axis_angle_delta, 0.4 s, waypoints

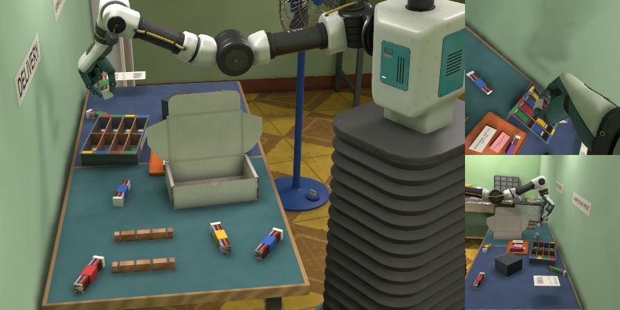R 596 -527 235, -31 2 -95, 83 -48 -28, 10, tips 15 27 124, 16 60 126, 6 45 63, -10 42 56, -22 42 51. Base. Camera 1305 983 881, -53 -71 -46, -80 60 -1

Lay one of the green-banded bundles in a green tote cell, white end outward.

position: -3.2 -3.9 -6.3; rotation: 0.24 -0.80 -0.55 18.1; gripper: 0.0; thumb: 0.2 2.2 -0.7; index: 0.3 -2.2 -0.9; middle: 0.0 0.0 0.0; ring: 0.0 0.0 0.1; little: 0.0 0.0 0.0
base: 0.0 0.0 0.0
